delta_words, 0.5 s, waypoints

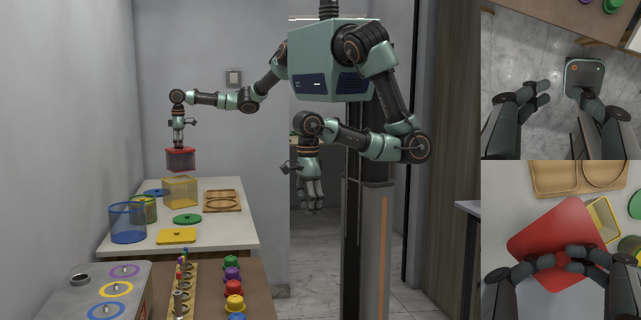R -280 290 1839, 0 100 -2, 1 -2 -100, 10, tips 0 -14 128, 12 13 130, -12 12 129. L 179 351 1111, 0 100 0, -32 0 95, 31, tips 0 24 146, 12 -23 147, -12 -23 147. Base. Camera 1323, -1 19 98, 100 3 0

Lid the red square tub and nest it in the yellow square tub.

R up 1 near 75 tipnear 1 tipright 1 close 10t500514491i500485491m500488493 L right 0 open 1t500501501i500500500m500500500 B500500500
